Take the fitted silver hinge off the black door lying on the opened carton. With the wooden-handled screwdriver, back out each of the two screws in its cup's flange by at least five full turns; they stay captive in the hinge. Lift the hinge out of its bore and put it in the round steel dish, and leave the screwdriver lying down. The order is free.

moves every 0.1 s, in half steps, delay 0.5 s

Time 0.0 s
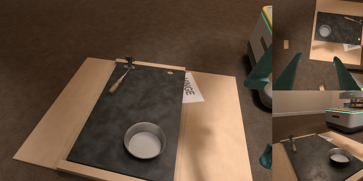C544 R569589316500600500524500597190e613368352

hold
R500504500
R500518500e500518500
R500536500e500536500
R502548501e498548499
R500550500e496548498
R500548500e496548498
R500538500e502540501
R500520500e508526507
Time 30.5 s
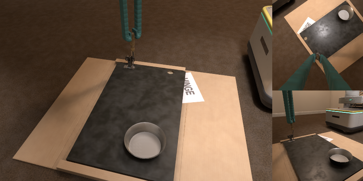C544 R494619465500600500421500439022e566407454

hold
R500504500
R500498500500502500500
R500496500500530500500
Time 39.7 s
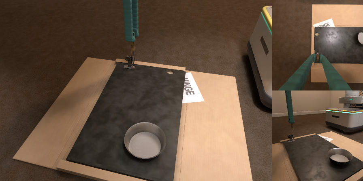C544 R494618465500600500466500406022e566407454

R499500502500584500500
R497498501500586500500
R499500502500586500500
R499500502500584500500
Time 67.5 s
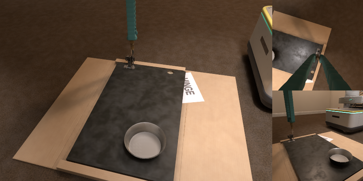C544 R494617466500600499498501600022e567406455

R503510499500412500500
R503510499500412500500
R501510498500412500500
R501510498500412500500
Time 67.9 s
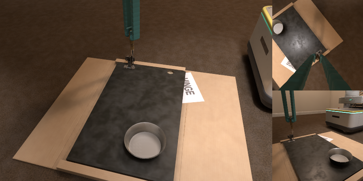C544 R494617466500600500441500580022e567406455

R501510498500412500500
R503510499500412500500
R503510499500414500500
R503510499500414500500
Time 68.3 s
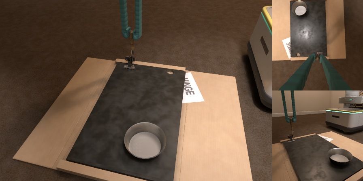C544 R494617465500600500405500531022e567406454

R503510499500412500500
R503510499500412500500
R503510499500412500500
R503510499500434500500
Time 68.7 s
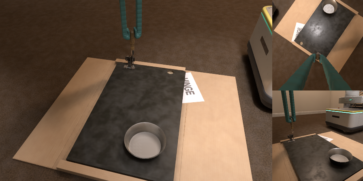C544 R494617465500600500405500469022e567406454

R503510499498468499500
R503510499498490499500
hold
R502510501500498500500
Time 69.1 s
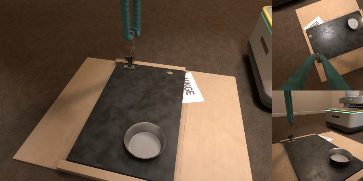C544 R494617465500600500440500420022e567406454

R500504500
R500494500
R499488497500520500500
R497488494500552500500
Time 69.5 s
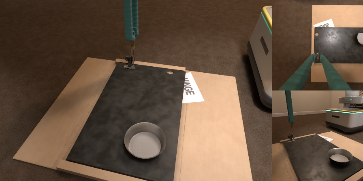C544 R494617465500600500466500406022e567406454

R496494491500574500500
R496496491500582500500
R495496493500582500500
R495498493500582500500
